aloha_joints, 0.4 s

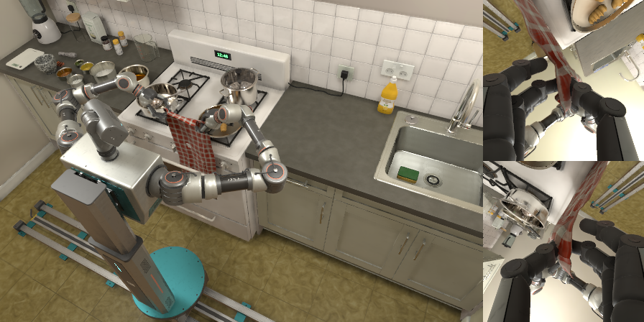R joints 76 57 -68 112 -68 57 18, 490 -106 1126, 13 77 -63, -82 -27 -50, 0, tips 0 -8 143, 23 28 147, 0 8 142, -23 28 147. L joints 79 56 -72 112 -67 55 17, 492 98 1127, 12 -77 -63, 82 -28 50, 0, tips 0 8 144, 23 -28 146, 0 -8 142, -23 -28 146. Torso joints 704. Base. Camera -489 -927 2301, 55 35 -76, 46 -88 -8
[1.377, 0.978, -1.254, 1.949, -1.169, 0.968, 0.298, 0.00, 0.000, 0.008, 0.144, 0.023, -0.028, 0.146, 0.000, -0.008, 0.142, -0.023, -0.028, 0.146, 1.329, 0.994, -1.192, 1.960, -1.192, 0.992, 0.315, 0.00, 0.000, -0.008, 0.143, 0.023, 0.028, 0.147, 0.000, 0.008, 0.142, -0.023, 0.028, 0.147, 0.704, 0.000, 0.000, 0.000]

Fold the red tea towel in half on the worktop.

[1.595, 0.942, -1.231, 1.861, -1.031, 1.039, 0.655, 0.00, 0.000, 0.003, 0.141, 0.023, -0.028, 0.146, 0.000, 0.001, 0.138, -0.023, -0.028, 0.146, 1.532, 0.949, -1.144, 1.864, -1.064, 1.080, 0.676, 0.00, 0.000, -0.003, 0.142, 0.023, 0.027, 0.146, 0.000, -0.001, 0.137, -0.023, 0.028, 0.147, 0.701, 0.000, 0.000, 0.000]
